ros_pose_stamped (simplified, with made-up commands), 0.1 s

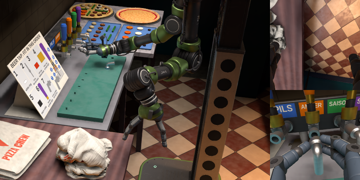R 619 -267 82, 99 -4 -10, -4 -100 0, 17, tips 0 -16 144, 12 17 146, -12 17 146. L 184 516 111, 10 17 -98, -100 -1 -10, 126, tips 0 75 145, 12 -74 147, -12 -74 147. Base. Camera 107 1697 994, 9 -86 -50, -99 -14 6
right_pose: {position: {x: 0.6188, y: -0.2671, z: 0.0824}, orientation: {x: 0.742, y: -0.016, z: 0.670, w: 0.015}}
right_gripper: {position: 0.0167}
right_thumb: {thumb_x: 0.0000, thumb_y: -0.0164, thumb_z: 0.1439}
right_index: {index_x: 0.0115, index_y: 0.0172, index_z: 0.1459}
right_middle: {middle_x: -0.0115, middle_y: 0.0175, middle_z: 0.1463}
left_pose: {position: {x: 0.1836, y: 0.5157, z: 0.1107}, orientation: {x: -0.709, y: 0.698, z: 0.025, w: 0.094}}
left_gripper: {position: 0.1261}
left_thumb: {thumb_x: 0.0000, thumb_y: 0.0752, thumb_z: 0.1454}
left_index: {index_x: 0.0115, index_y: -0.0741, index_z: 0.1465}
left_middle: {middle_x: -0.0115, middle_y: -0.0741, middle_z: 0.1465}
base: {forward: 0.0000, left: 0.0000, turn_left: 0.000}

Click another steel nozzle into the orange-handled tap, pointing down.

right_pose: {position: {x: 0.6197, y: -0.2664, z: 0.0828}, orientation: {x: 0.742, y: -0.014, z: 0.671, w: 0.017}}
right_gripper: {position: 0.0021}
right_thumb: {thumb_x: 0.0000, thumb_y: 0.0107, thumb_z: 0.1299}
right_index: {index_x: 0.0115, index_y: -0.0067, index_z: 0.1349}
right_middle: {middle_x: -0.0115, middle_y: -0.0084, middle_z: 0.1343}
left_pose: {position: {x: 0.1832, y: 0.5156, z: 0.1108}, orientation: {x: -0.709, y: 0.698, z: 0.025, w: 0.095}}
base: {forward: 0.0001, left: 0.0000, turn_left: 0.000}
